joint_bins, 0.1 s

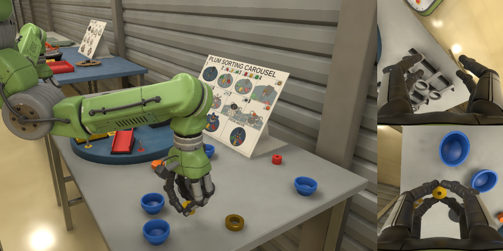R joints 36 -24 44 83 134 129 -12, 348 -388 61, 0 0 -100, -34 94 0, 1, tips 19 -9 145, 18 9 144, -18 6 144, -18 -9 145. L joints 70 -28 46 93 123 144 12, 184 482 103, 0 0 -100, -75 66 0, 72, tips 18 44 146, 18 -44 147, -18 -44 146, -18 44 147. Torso joints 791. Base. Camera 54 -868 489, 48 79 -39, 85 -52 0

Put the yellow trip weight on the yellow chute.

122 127 129 129 127 129 128 0 128 128 128 128 128 128 128 128 128 128 128 128 128 128 128 128 128 128 128 145 128 128 128 128 128 128 128 128 128 128 128 128 128 128 128 128
